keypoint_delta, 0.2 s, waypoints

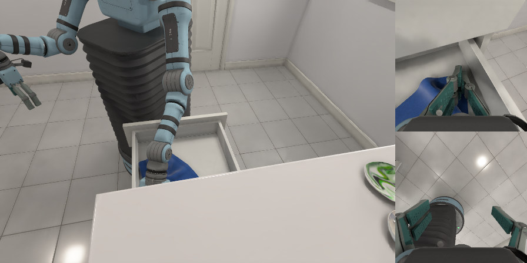R -653 534 636, 0 100 0, -84 0 55, 120. L -119 658 208, -10 68 -73, -99 0 14, 0. Camera 1270, 3 73 68, 100 -4 0

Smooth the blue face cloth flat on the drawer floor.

R500500499500500500500500500 L500498502500500500500500500
